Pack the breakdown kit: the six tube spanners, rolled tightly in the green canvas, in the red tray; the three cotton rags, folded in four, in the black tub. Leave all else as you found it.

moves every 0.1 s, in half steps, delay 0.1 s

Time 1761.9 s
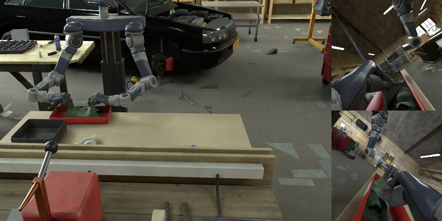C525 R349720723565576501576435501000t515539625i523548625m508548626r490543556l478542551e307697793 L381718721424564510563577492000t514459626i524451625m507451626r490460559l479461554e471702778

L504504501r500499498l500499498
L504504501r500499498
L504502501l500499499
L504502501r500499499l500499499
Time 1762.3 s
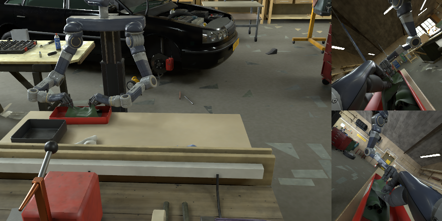C525 R349720723565576501576435501000t515539625i523548625m508548626r490543556l478542551e307697793 L381719721424564511564577492000t514459626i524451625m507451626r490459557l479459552e471702778

L506504503
Lr500498499
L504502501l500499500
L504504501
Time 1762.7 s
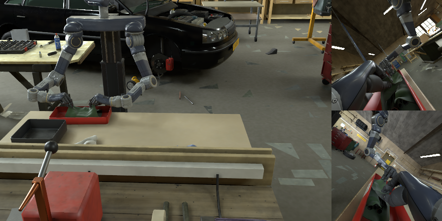C525 R349720723565576501576435501000t515539625i523548625m508548626r490543556l478542551e307697793 L382719721424564510564577492000t514459626i524451625m507451627r490457556l478458551e471702778

L504504501
L504504501
L504502501
L504502501
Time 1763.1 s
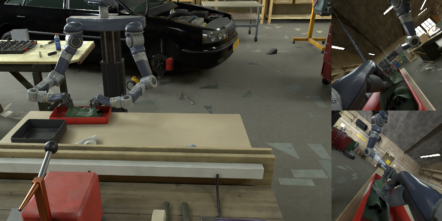C525 R349720723565576501576435501000t515539625i523548625m508548626r490543556l478542551e307697793 L383720721424564510563577492000t514459626i524451625m507451627r490457556l478458551e471702778

L506504503
hold
L503504503
L504504501
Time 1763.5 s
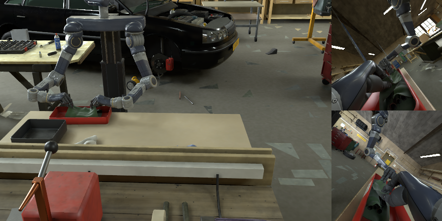C525 R349720723565576501576435501000t515539625i523548625m508548626r490543556l478542551e307697793 L384721721424564510564577492000t514459626i524451625m507451627r490457556l478458551e471702779

hold
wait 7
R500498503 L502498504
R499498504
R500496506 L502496507
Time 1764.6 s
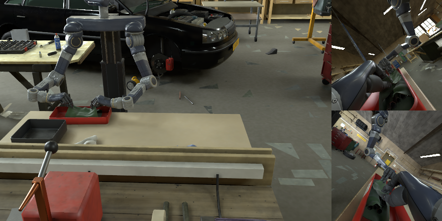C525 R348720723565576501576435501000t515539625i523548625m508548626r490543556l478542551e307698793 L384722721424564510564577492000t514459626i524451625m507451626r490457556l478458551e471702779

R502496507 L502494507
R502496507 L502494507
R502496507 L502496507
R503496506 L502496507
